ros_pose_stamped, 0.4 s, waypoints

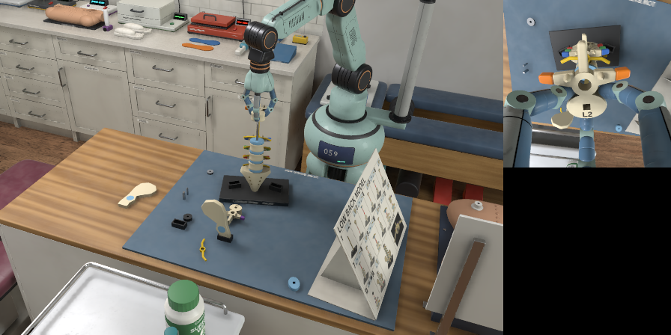R 478 -208 334, -2 0 -100, 30 95 0, 33, tips 0 -24 146, 21 12 146, -22 12 146. Base. Camera 1747 229 1054, -77 -28 -57, -36 93 3
pose: {position: {x: 0.4775, y: -0.2079, z: 0.3339}, orientation: {x: -0.154, y: -0.988, z: 0.000, w: 0.012}}
gripper: {position: 0.0325}
thumb: {thumb_x: 0.0000, thumb_y: -0.0242, thumb_z: 0.1460}
index: {index_x: 0.0206, index_y: 0.0122, index_z: 0.1460}
middle: {middle_x: -0.0217, middle_y: 0.0119, middle_z: 0.1464}
base: {forward: 0.0000, left: 0.0000, turn_left: 0.000}

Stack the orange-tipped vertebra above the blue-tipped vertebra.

pose: {position: {x: 0.4772, y: -0.2079, z: 0.3064}, orientation: {x: -0.149, y: -0.989, z: 0.000, w: 0.012}}
gripper: {position: 0.0180}
thumb: {thumb_x: 0.0000, thumb_y: -0.0149, thumb_z: 0.1424}
index: {index_x: 0.0079, index_y: 0.0066, index_z: 0.1410}
middle: {middle_x: -0.0077, middle_y: 0.0049, middle_z: 0.1394}
